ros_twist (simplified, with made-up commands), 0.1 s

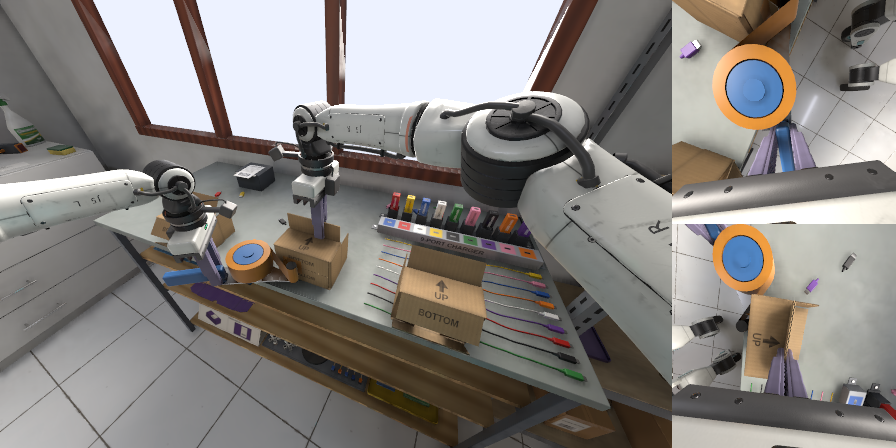R 588 -23 121, 1 0 -100, 87 -49 1, 2. L 546 237 41, 0 0 -100, -100 -7 0, 22. Base. Head -7 38. Camera 156 -10 480, 79 -9 -61, -12 -99 0

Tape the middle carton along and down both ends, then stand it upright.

right_twist: {linear: {x: 0.000, y: 0.000, z: 0.000}, angular: {x: 0.00, y: 0.00, z: 0.00}}
right_gripper: {position: 0.000}
left_twist: {linear: {x: -0.072, y: 0.119, z: -0.001}, angular: {x: 0.04, y: 0.01, z: 0.12}}
left_gripper: {position: 0.000}
cmd_vel: {linear: {x: 0.000, y: 0.000}, angular: {z: 0.00}}
head: {pan: 0.00, tilt: 0.00}
